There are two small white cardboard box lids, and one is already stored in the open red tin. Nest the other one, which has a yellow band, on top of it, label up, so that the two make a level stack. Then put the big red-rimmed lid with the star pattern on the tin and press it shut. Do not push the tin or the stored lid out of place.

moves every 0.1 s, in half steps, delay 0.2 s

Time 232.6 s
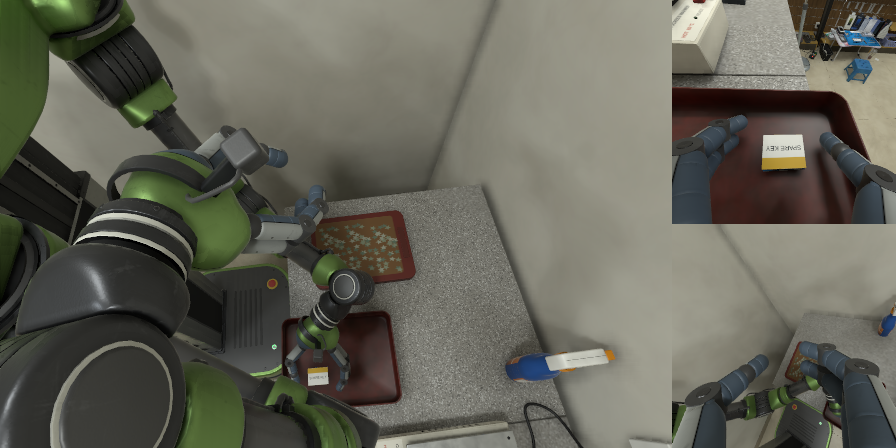C563 R489568294548561563557533425033t500474645i512525647m488525647e495621236 L485706258497567426400498502083t500548645i512453647m488443647e437681352

R508518506 L522462596497468500500
R519542508499504502500 L525470614494462501500m500503500
R531564510499506502500 L525474624494460501500
R544588513499510502500 L522480627496460502500
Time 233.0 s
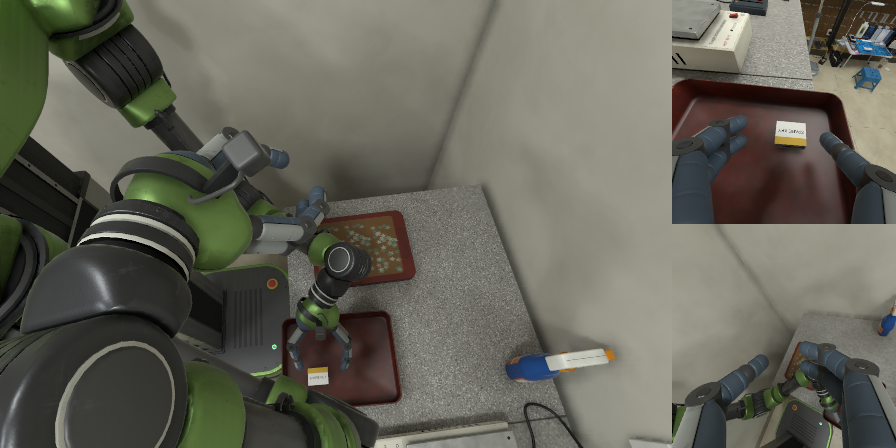C563 R489569294548561563557533424033t500474645i512525647m488525647e495623237 L488698269506566425401498490079t500548645i512453647m488452647e433685359

R551604513499512502500 L524486626496458502500
R555614514499514504500 L522496624497456503500
R555618514498514506500 L519504622497456503500
R554618516498514506500 L519508619497454503500
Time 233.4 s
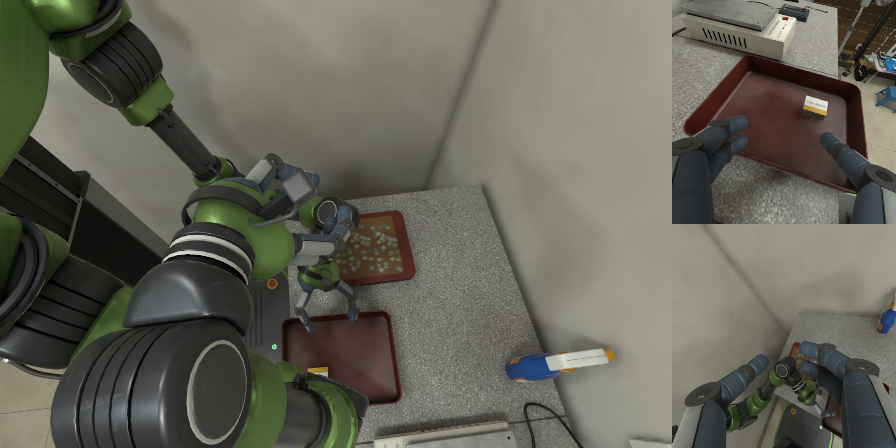C563 R497583296551562560553533422033t500474645i512525647m488525647e492638244 L493695290524564427406497466079t500548645i512453647m488453647e423691371

R553618518496514505500 L517512618497454503500
R552618519496516505500 L517512615497454503500
R550620518496516505500 L515510614499454502500
R546622517497516503500 L515508611499454502500
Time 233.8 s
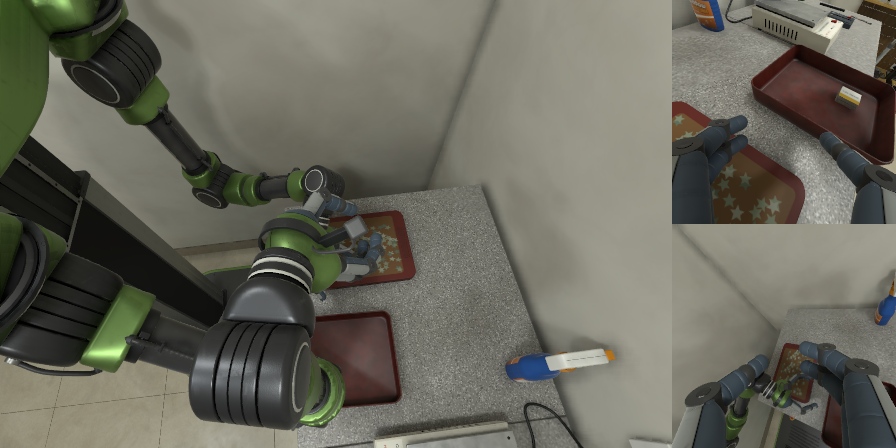C563 R507604299553564555545534417033t500474645i512525647m488525647e482660254 L497696312542563435419494442079t500548645i512453647m488453647e411694379

R539624516499516502500 L515508611499454502500
R529624516502516501500 L515510608499454502500
R517626517503516500500 L513510607499454502500
R508628522503518497500 L511510600499456502500
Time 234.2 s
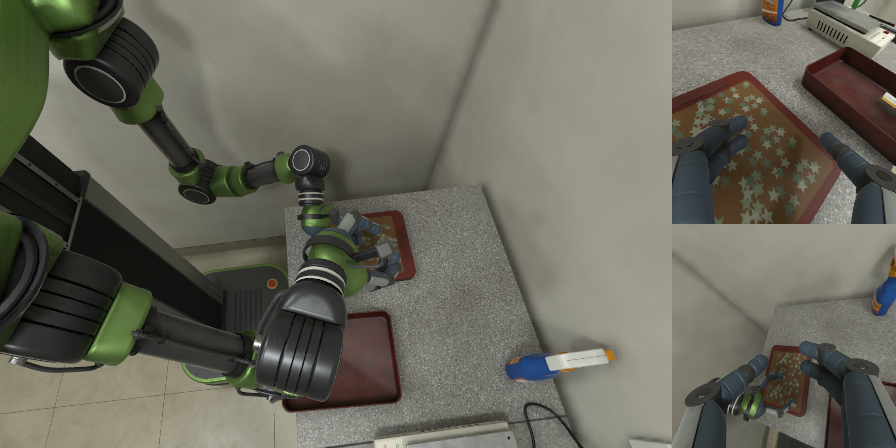C563 R516625301557566549536534413033t500474645i512525647m488525647e466677263 L501697331557563448438492422078t500548645i512453647m488453647e400695383

R501630524499522494500 L510508589500462503500
R497630529495524496500 L507508568500470503500
R496628533493526496500 L505506548499478502500
R495628535490526497500 L503504528
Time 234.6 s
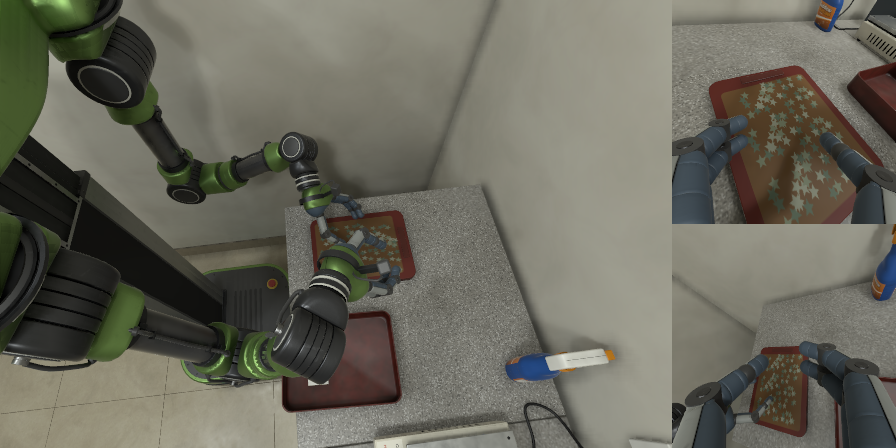C563 R519648305562565544527535410033t500474645i512525647m488525647e442690270 L504699349568564463460490409078t500548645i512453647m488453647e392695383

R490628534490526497500
R487630531488526495500
R484628529488526495500
R483620527487524494500
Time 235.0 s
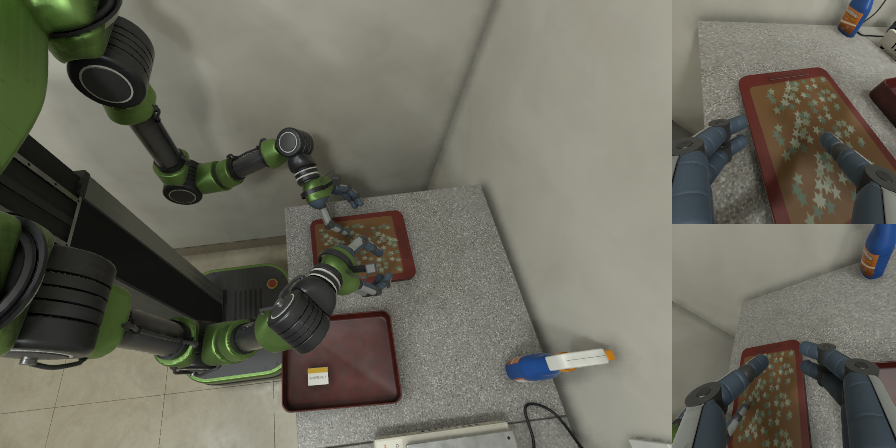C563 R518671310569565530513530405033t500474645i512525647m488525647e417695274 L504700356571564470469489406078t500548645i512453647m488453647e389695383

R484606523489522494500
R488582518491516495500
R491558511495512496500
R495532506
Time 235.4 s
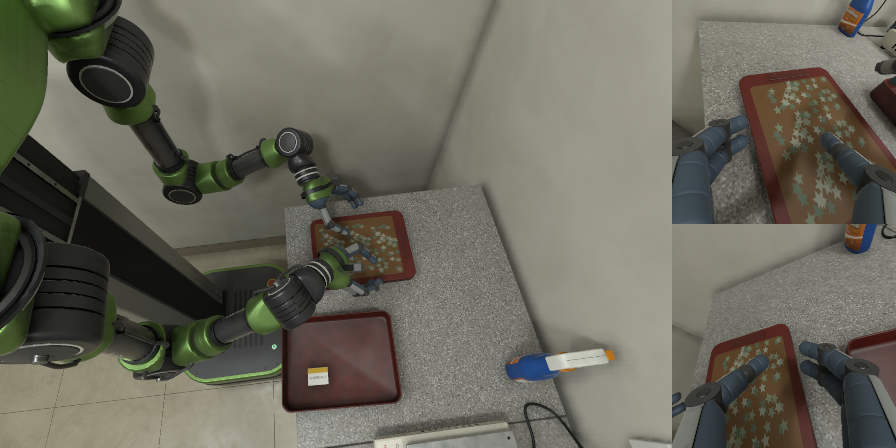C563 R516692315574565514500522402033t500474645i512525647m488525647e398695270 L504700356571564470469489406078t500548645i512453647m488453647e389695383

hold
hold
hold
hold
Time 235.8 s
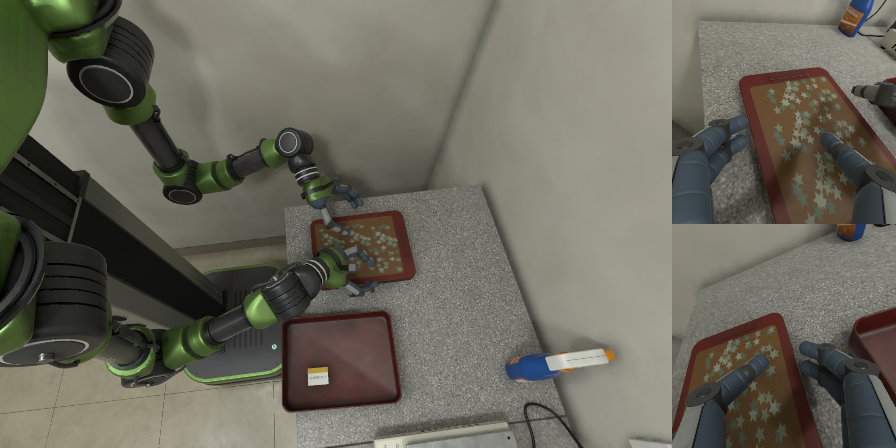C563 R515700316576564509495520402033t500474645i512525647m488525647e394694268 L505700356571564470469489406078t500548645i512453647m488453647e390695383

hold
hold
R500498497 L497498497
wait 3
R497504500 L500504500
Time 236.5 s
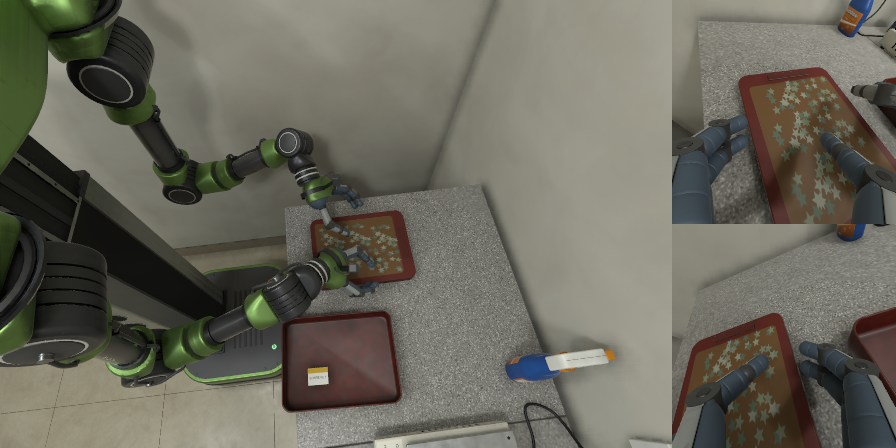C563 R515700316576564509495520402033t500474645i512525647m488525647e394694268 L504700356571564470469489406078t500548645i512453647m488453647e389695383

R497510500 L500510500
R497520500 L500518500
R497524500 L498524499
R496528502 L498528499
R497528503 L498528499
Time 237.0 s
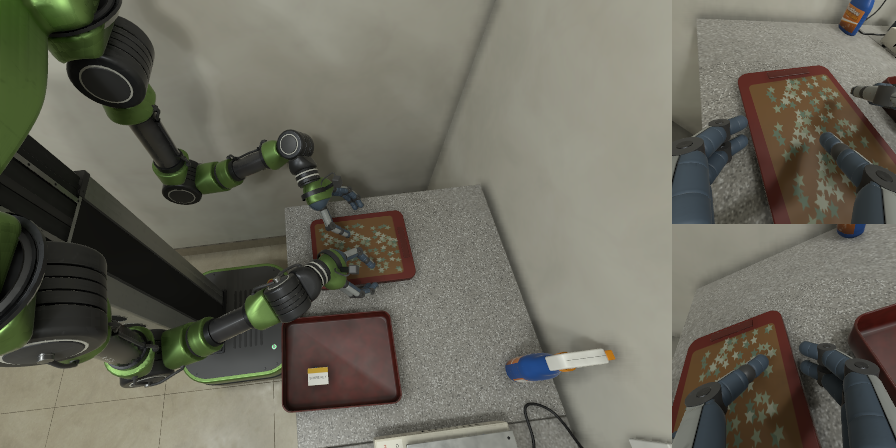C563 R515702316576564509495520402033t500474645i512525647m488525647e393694268 L505702356571564470469489406078t500548645i512453647m488453647e389695383

R496524505 L500522497
R498516506 L499516494
R496508507 L499508492
R497502510 L499502489
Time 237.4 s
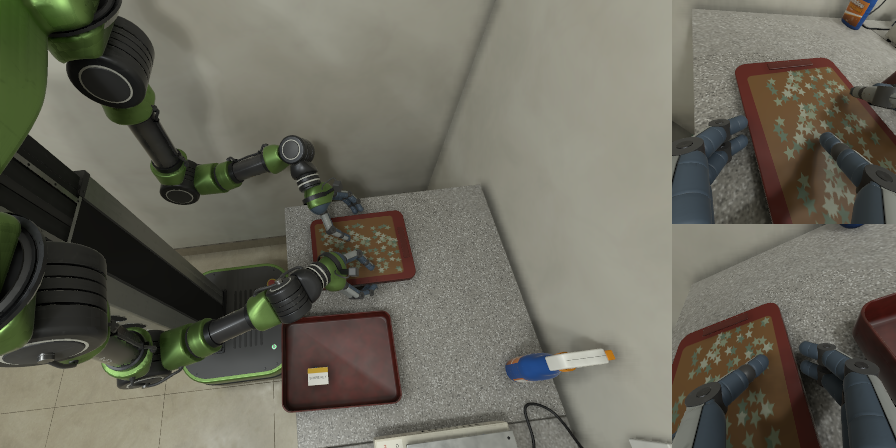C563 R515707317576564509495520402033t500474645i512525647m488525647e392693267 L505707355571564470469489406078t500548645i512453647m488453647e388695382

R498498509
R496498507 L499498492
R499494504m500498499 L499494494
R497488503 L498488496500500500500m500503500
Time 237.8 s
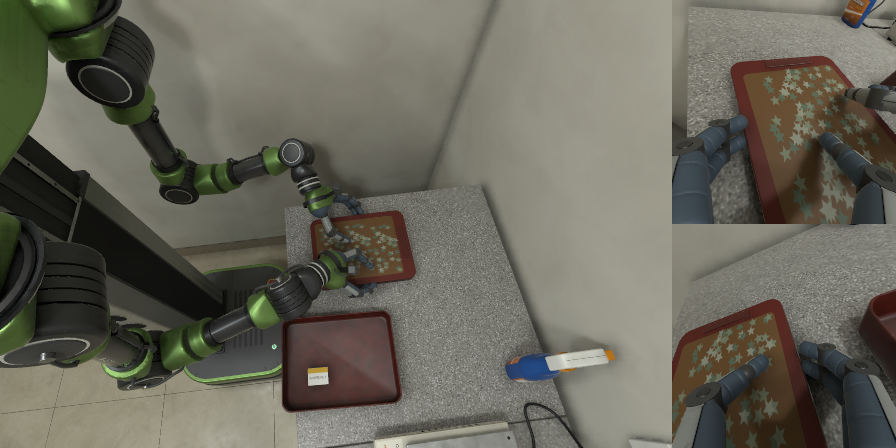C563 R515708318576564509495520402034t500474645i512525647m488527647e392693267 L505708354571564470469489405079t500548645i512453647m488451647e388695383

R497476497 L498476493
R495464491m500495498 L496464489m500505500
R494450479m500494498 L494450479m500506500
R491440470m500493498 L491440470m500507500
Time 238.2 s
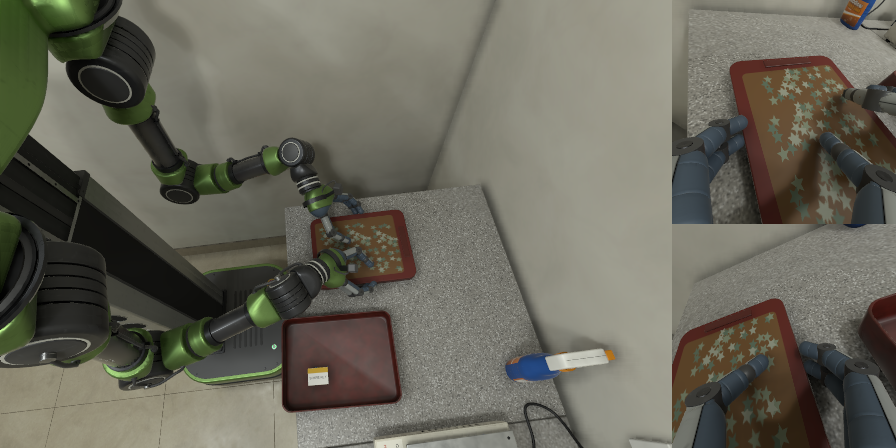C563 R515706318576564509495520402035t500474645i512525647m488529647e393693267 L505706353570564470469490405080t500548645i512453647m488449646e388695383

R488438454500502500500 L488438451
R486442439m500493499 L485444436500502500500m500507501
R480456421m500492499 L482456418m500508501
R475468407 L479468405
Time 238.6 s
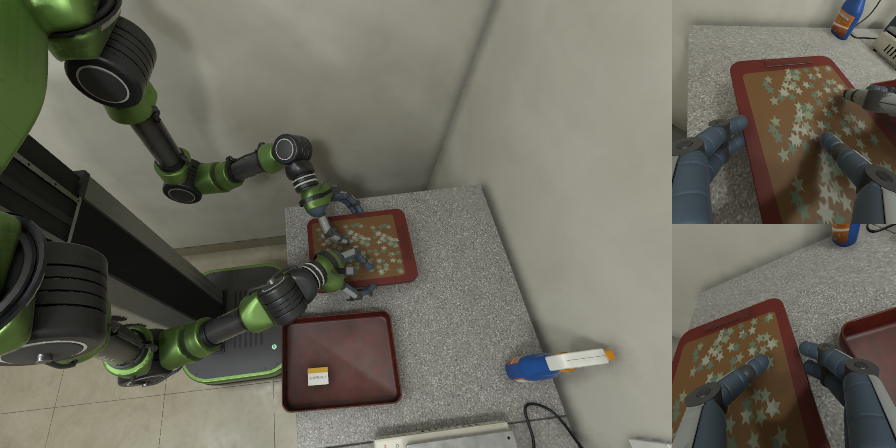C563 R514696312576564509494520402035t500474645i512525647m488528647e393694268 L504696348571564470469490405080t500548645i512453647m488450646e390695383

R473484395500502500500m500491498 L477482393498504499500m500509500
R473490388 L476492387m500510500
R473496385m500490498 L476496384
R473498385500502500500m500489498 L474498383m500510500
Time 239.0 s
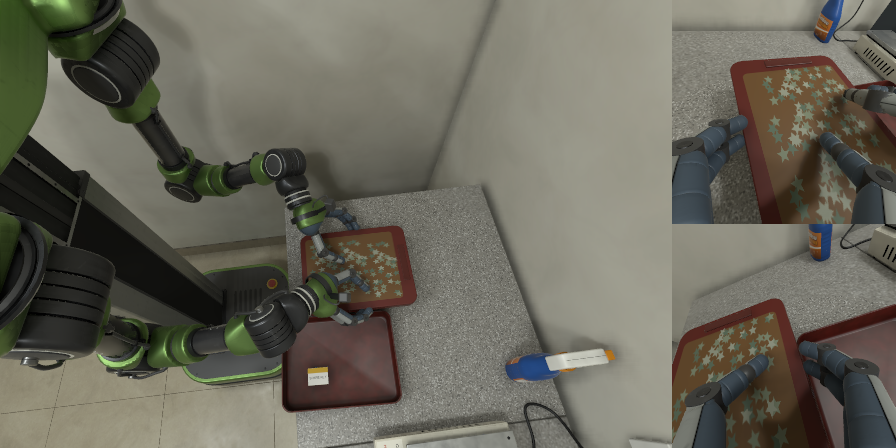C563 R510691296576564508494520402035t500474645i512525647m488528647e388693273 L501691331570564470468490406080t500548645i512453647m488450647e392695384

R472498383 L474498383500504500500m500511500
R473498385500504500500m500489497 L476498382
R474500390m500488497 L476500387
R476502397 L478502394m500512500
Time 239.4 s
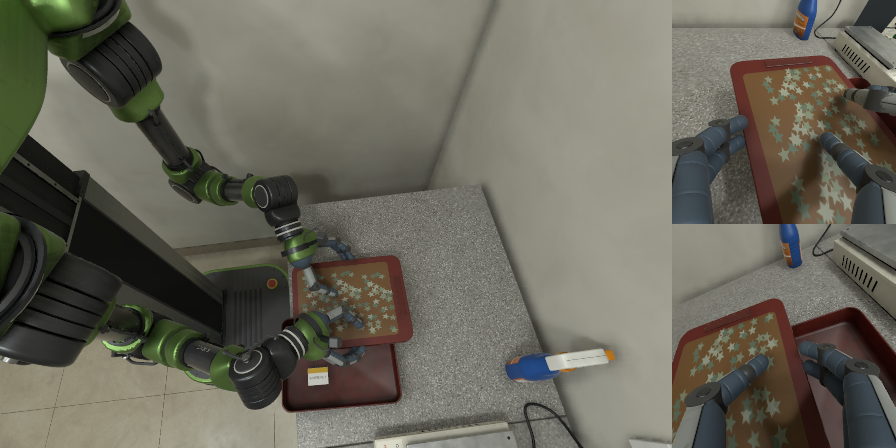C563 R506691276576564508493520402035t500474645i512525647m488527647e387692281 L497691311570565469468490406079t500548645i512453647m488451646e396695384

R477506411499502502500m500488497 L480506408497504500500
R480508424 L482508421
R483510439m500487496 L487510437m500513500
R486510455 L489510450
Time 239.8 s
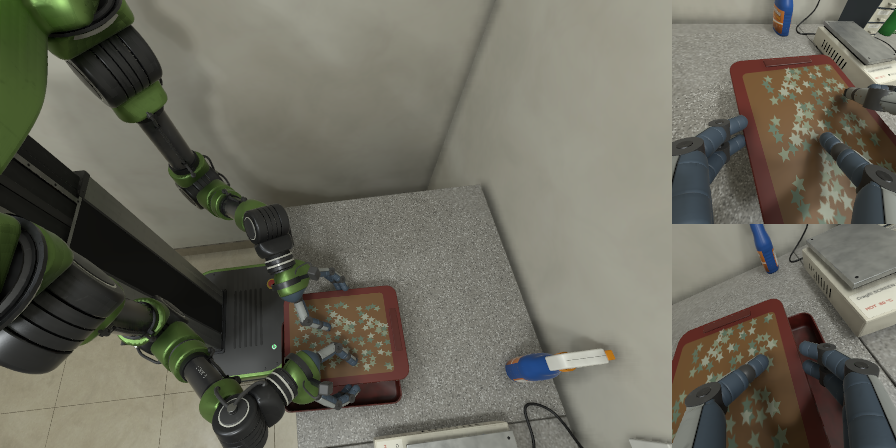C563 R502691258577564507492520402034t500474645i512525647m488527647e395693285 L493691293570565468467490406079t500548645i512453647m488451646e402695380

R490508468m500487496 L492508465
R492506481m500487496 L495506478m500514500
R494502492m500486496
L498502496
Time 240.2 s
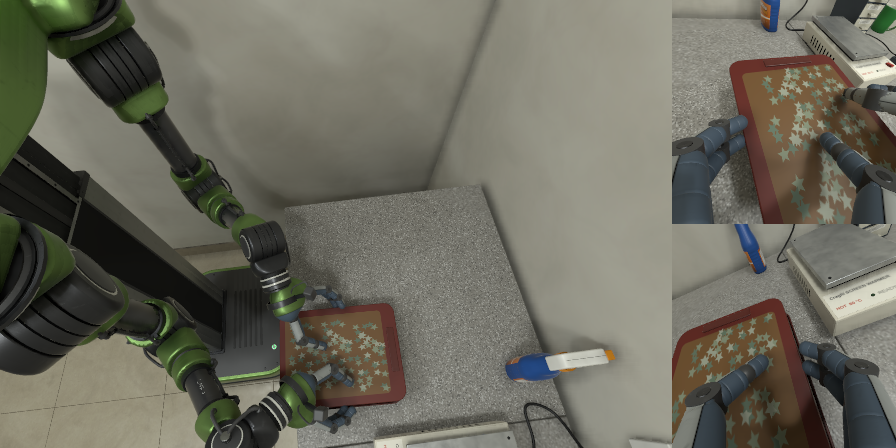C563 R500693249576564506492520402034t500474645i512525647m488527647e399694285 L491693285569565468466490406079t500548645i512453647m488451646e404695376

L498500499m500515500
Rm500486497
Lm500515499
hold
R498502506m500485496 L502502501m500515499
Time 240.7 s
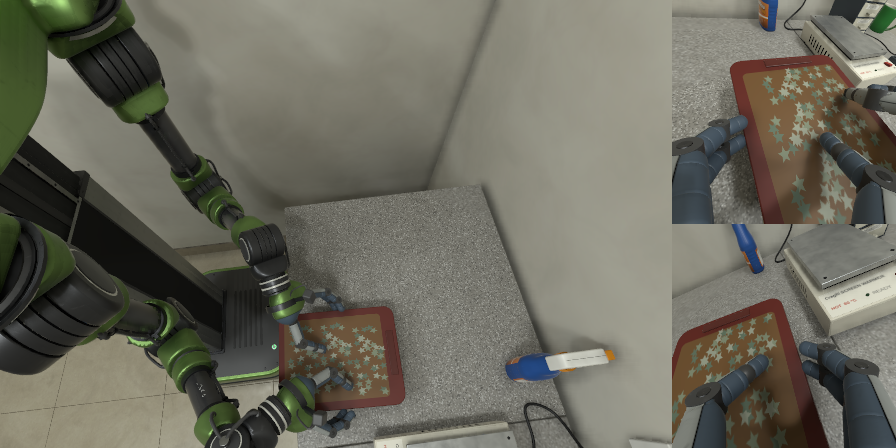C563 R500693248576564506491519402034t500474645i512525647m488526647e400694284 L491694284569564468466490407079t500548645i512453647m488452647e404695376

R499502507499500502500 L502506501496502502500
R498506509496502505500 L502510504495502503500m500515500
R500506510495502506500m500484495 L502512504493502505500
R498508509 L502514504493500505500
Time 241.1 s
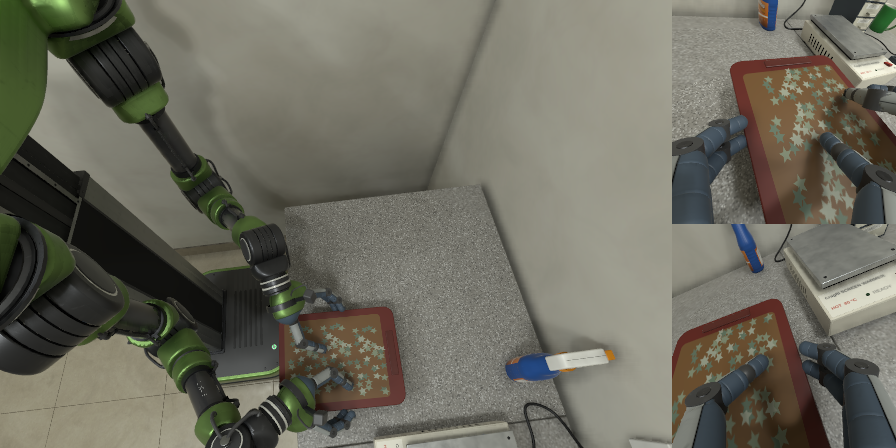C563 R500694248576565505491519402034t500474645i512525647m488527647e400694284 L491694284569565467466489407079t500548645i512453647m488452646e404695376

R498510506497500503500m500483495 L502514501
R496510505 L500512500
R496508505 L498506499
R495504503 L497502497m500516500
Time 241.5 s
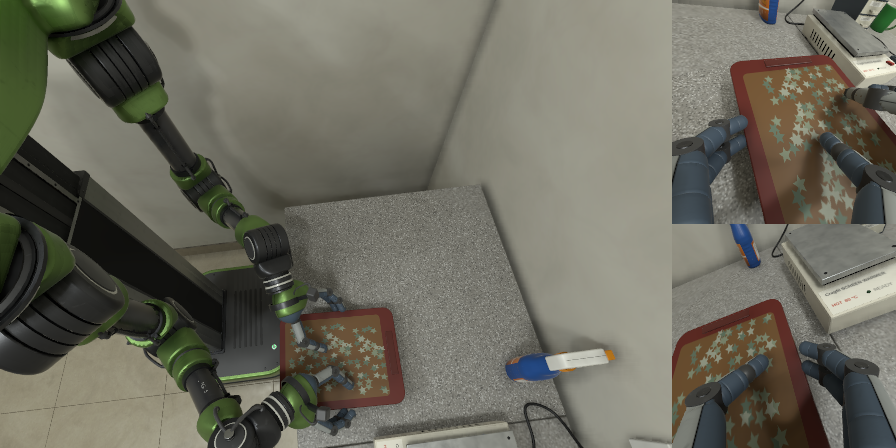C563 R500696249574567503490515402034t500474645i512525647m488526647e399694284 L492697285567566465466485407079t500548645i512453647m488452646e404695377

R493502502 L497500495
R493502502503500500500 L497502495500502500500
R493504502 L498502496501502498500
R495508503506500499500 L498504499503502497500
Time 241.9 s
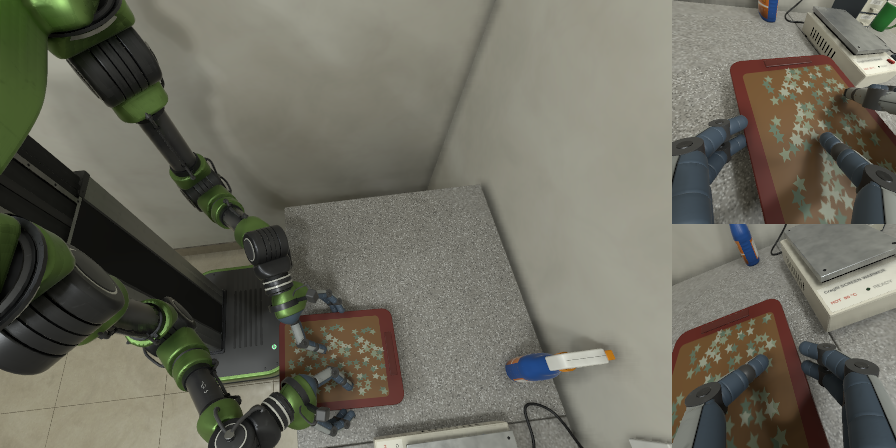C563 R500696248574567503490515402034t500474645i512525647m488526647e399694285 L491698284567566465467485407079t500548645i512453647m488452646e403695377

R495510503507500498500m500483495 L498504499504500495500m500517500
R496512505 L500506500m500517499
R498512506505500497500 L501506498504500498500m500517499
R498510506 L501508498
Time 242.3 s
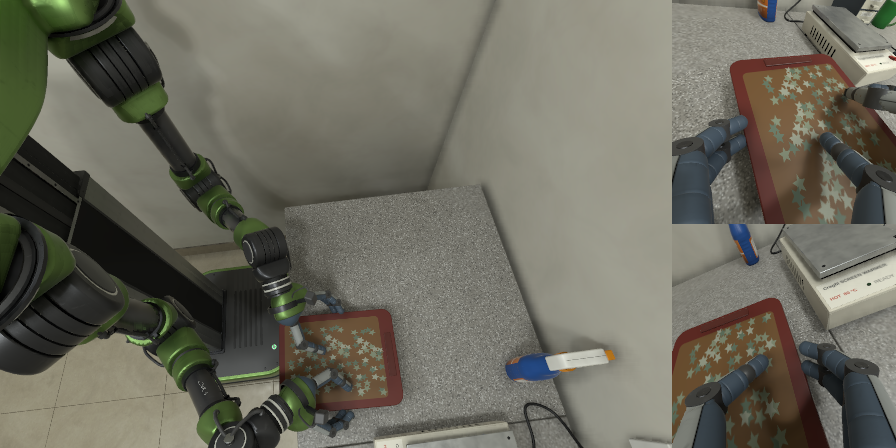C563 R500698248575566504490518402034t500474645i512525647m488525647e399694285 L491698284568565467466488407079t500548645i512453647m488452647e403695377

R498508506 L500506500500502500500m500517499
L500504500
hold
hold
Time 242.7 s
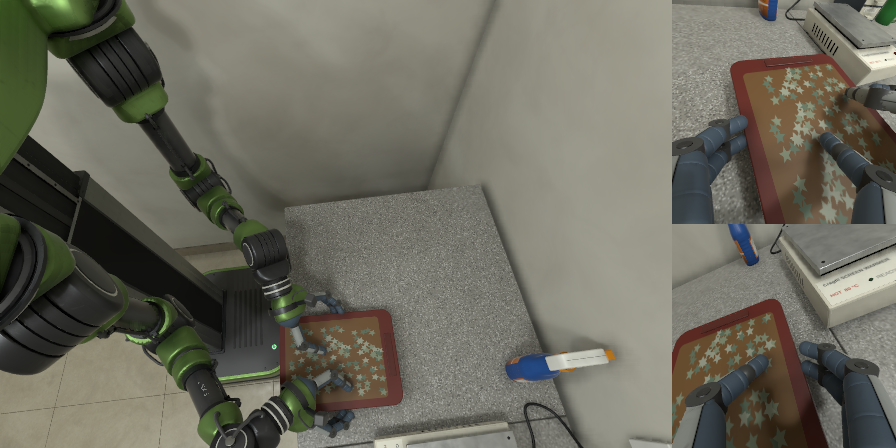C563 R500699248576565505490519402033t500474645i512525647m488525646e399694286 L491700284568566468466489406078t500548645i512453647m488453646e403695377

Rt500495500i500504499m500488496 L502500501t500504500i500497499m500513500
R496502505t500493501i500507500m500492497 L502502501t500507500i500494500m500509501
R496506505t500494500i500506500m500493497 L502504501t500506500m500507501
R497510503m500494497 L502510501m500506501
R497516503m500495498 L502516501m500506501
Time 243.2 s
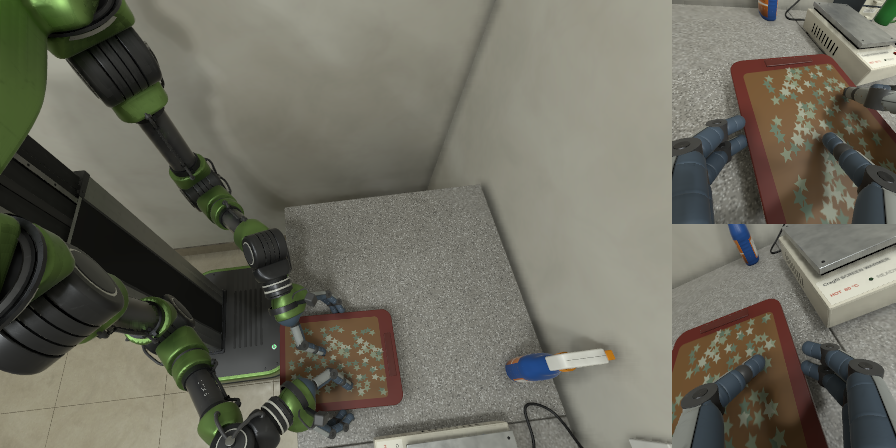C563 R500700248576565505490519402040t500470646i512529647m488525646e399694286 L491700284568565468466489407085t500553645i512449647m488453647e403695377

R497520503m500496499 L500522503m500505501
R496524505m500498500 L500524503m500504501
R496528505m500499500 L500530503m500504501
R497532503m500500501 L503532503m500503501
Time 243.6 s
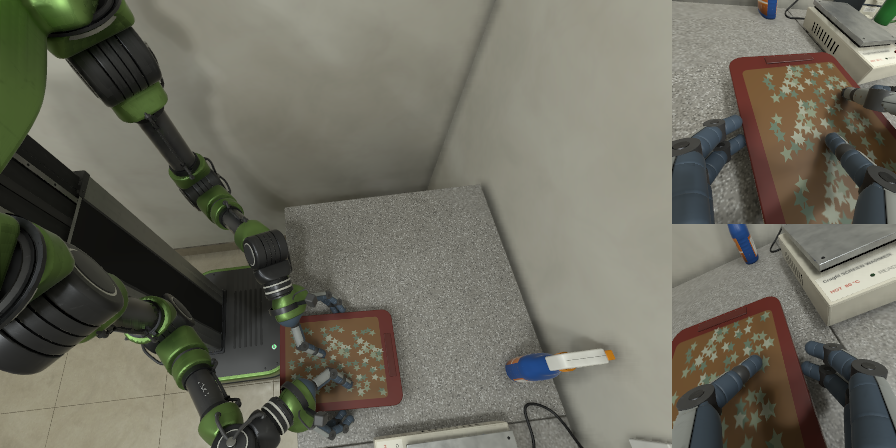C563 R500701248576565505490519402044t500467645i512531647m488525645e398694286 L491701284568565467466489407089t500555645i512447647m488451647e403695378

R497538503m500501500 L503538503t500500501m500502501
R497540503t500499501m500501500 L502538501m500501500
R499538504m500501500 Lt500499501m500499500
R499530504t500499502m500502501 L503526500
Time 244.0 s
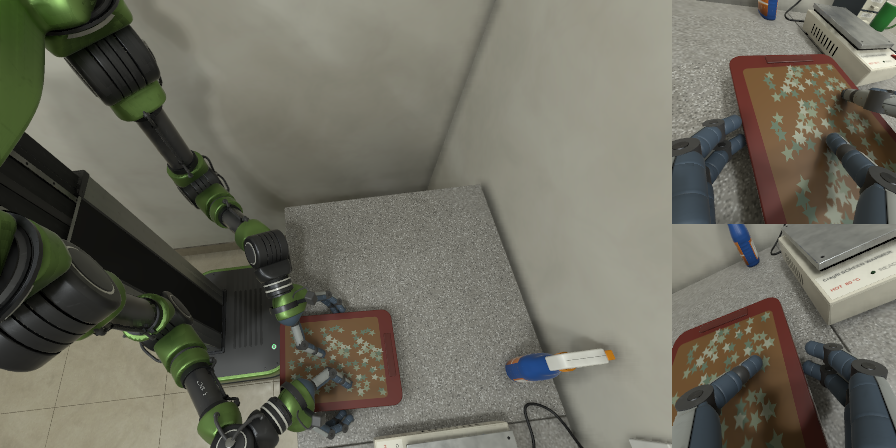C563 R500702248578562506490521403044t500468644i512531647m488527646e398693287 L491702284569563464466485407090t500556645i512446647m488451648e402695379

R499518504m500503501 L503514500m500497499
R500500503 L503496500m500496499
R500482503m500502500 L503478500t500499501
R500472503 L502468501t500499501
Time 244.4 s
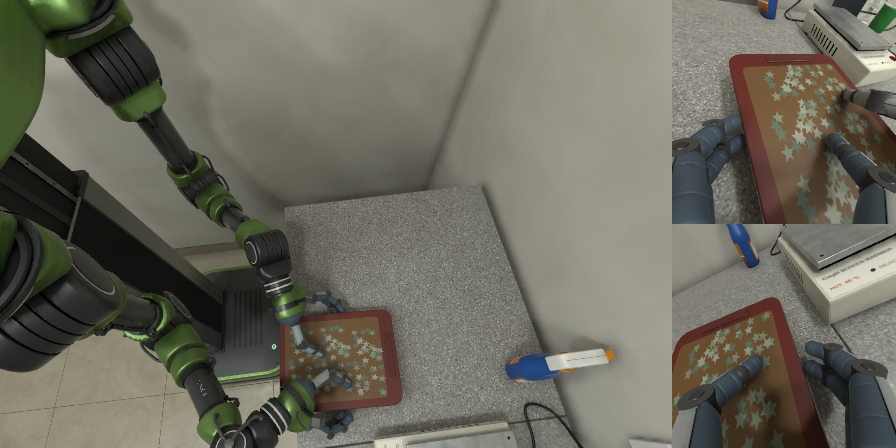C563 R499702248578563507490523403045t500468645i512531647m488530647e398694287 L491702284568564464466484407090t500555645i512446647m488450647e401695379

R499466502m500501500 L502464504
R496476502 L499476504
R496486502t500500499 Lt500501500
Lt500501499
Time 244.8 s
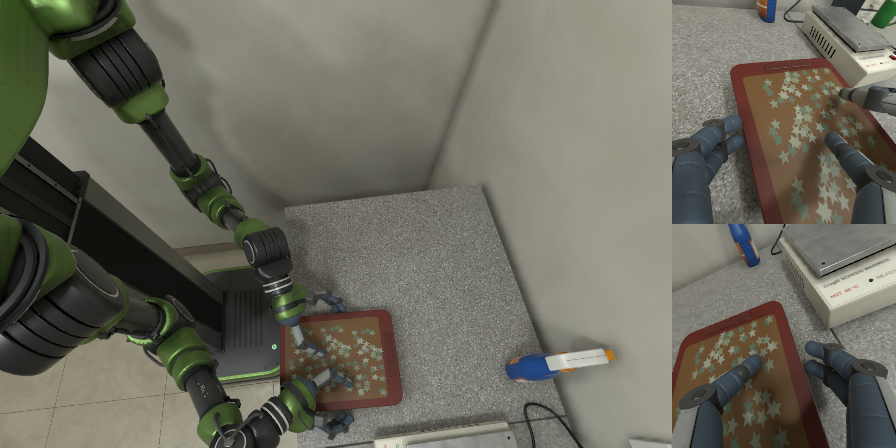C563 R500698248575565506490520403047t500467646i512531647m488531647e399694286 L491698284568565466465488407090t500554646i512446647m488447647e403695377

Lm500499500
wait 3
R499494502t500492500i500509500m500509500 L497494503
R499488502t500486500i500514500m500515500 L499488502
R499474502t500488500i500513500m500513500 L499474502
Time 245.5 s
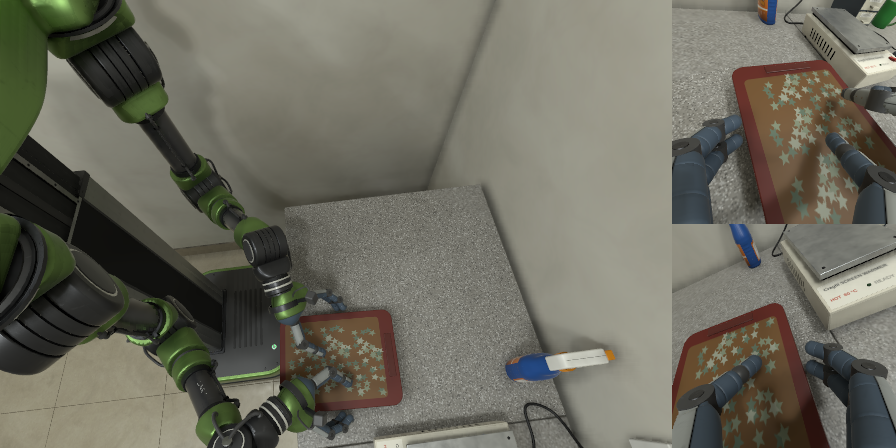C563 R500697248575565506490520402047t500467645i512531647m488531647e399694285 L491697284568565467466489407091t500555645i512446647m488447647e404695377

R497462500 L497462503
R498444496 L498444506
R498434493 L497434510
R499428492 L497428510
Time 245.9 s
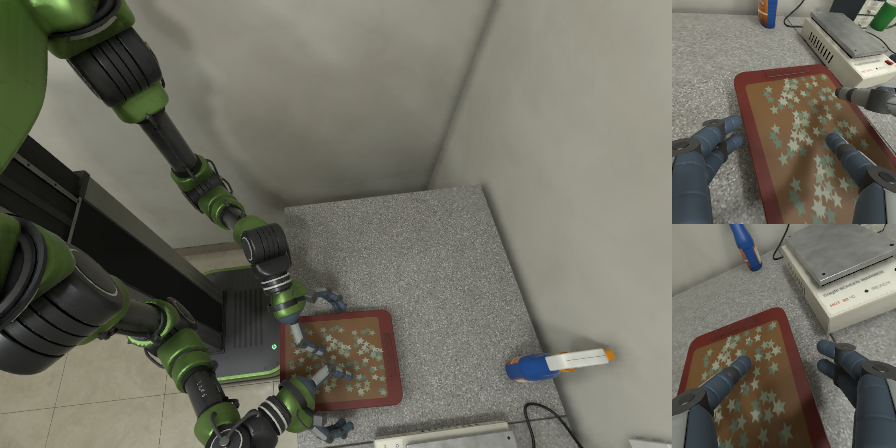C563 R500693248575565506490520402073t500454645i512544647m488544647e400694284 L491693284568565467466489407091t500555645i512446647m488447647e405695376

R499432492 L495432512
R499446492 L497446510
R497462495 L496462507
R497480497 L498480506
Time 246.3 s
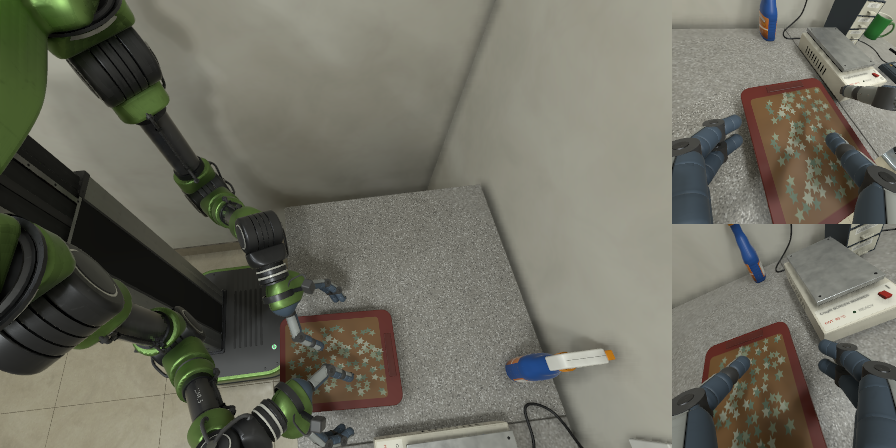C563 R500682246575566506490520402074t500454645i512545647m488545647e406695279 L491682286568565467465489407091t500555645i512446647m488447647e408694372

R497488500 L497490503
hold
hold
hold
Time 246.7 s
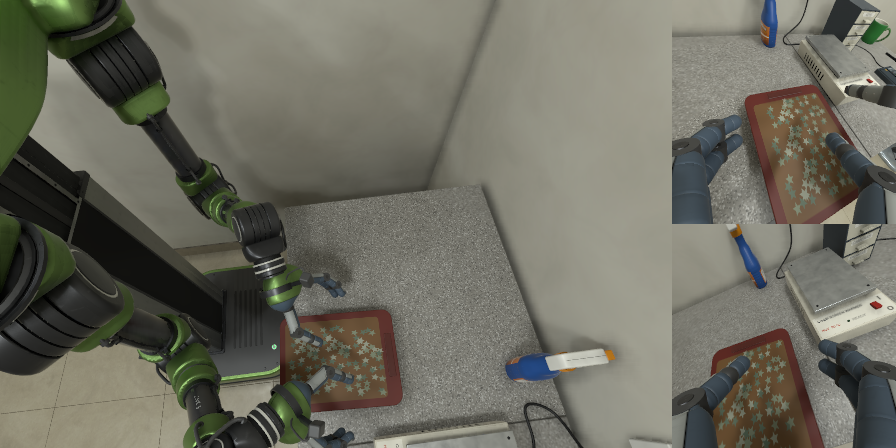C563 R500677245575565506490520402074t500454645i512545647m488545647e409695276 L491677287568566467466489407091t500555645i512446647m488447647e410694371

hold
hold
R497500503
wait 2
R497498503
hold
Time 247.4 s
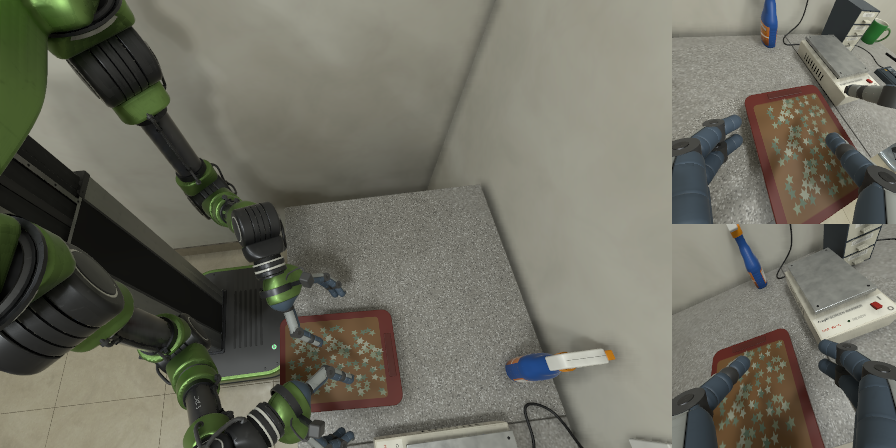C563 R500677246575565506490520402074t500454645i512545647m488545647e409695276 L491677287568565467466489407091t500555645i512446647m488447647e410694371

hold
hold
hold
hold
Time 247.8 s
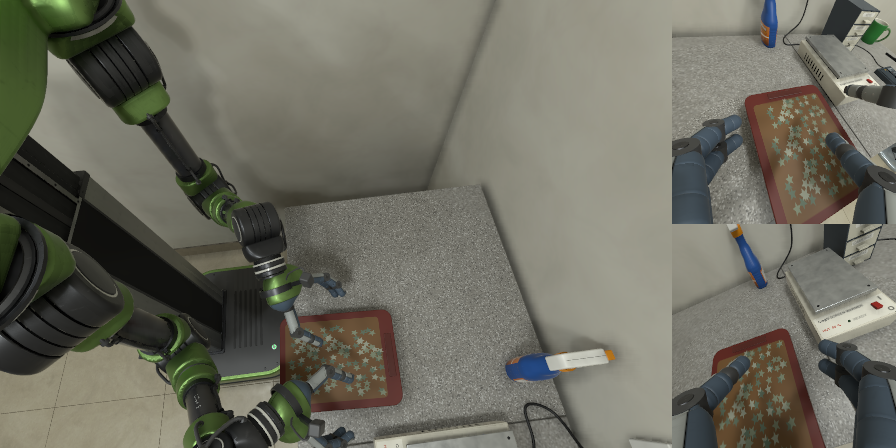C563 R500677246575565506490520402074t500454645i512545647m488545647e409695276 L491677287568566467466489407091t500555645i512446647m488447647e410694371

hold
hold
hold
hold
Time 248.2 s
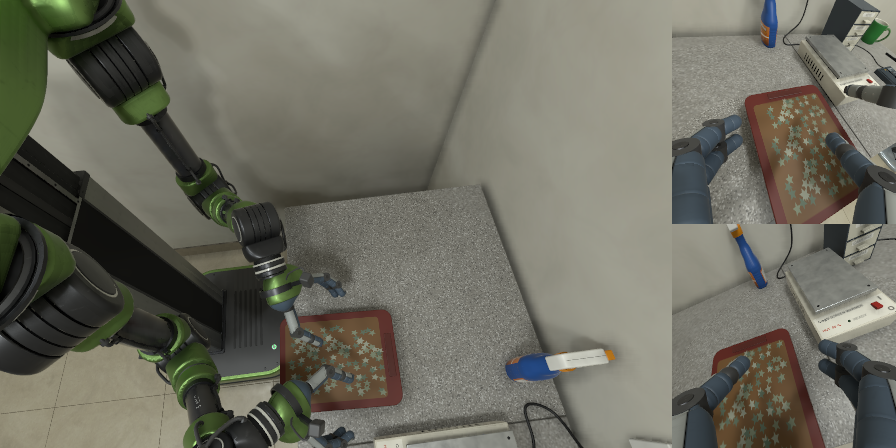C563 R500677246575565506490520402074t500454645i512545647m488545647e409695276 L491677287568566467466489407091t500555645i512446647m488447647e410694371

done
